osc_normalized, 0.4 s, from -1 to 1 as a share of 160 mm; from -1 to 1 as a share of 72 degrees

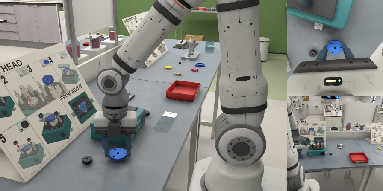R 377 33 23, 0 -1 -100, -96 -28 0, 51. Camera 103 647 484, 28 -88 -39, -95 -30 -1

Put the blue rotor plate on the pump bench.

[-0.003, -0.005, -0.051, 0.000, 0.000, 0.000, 0.26]
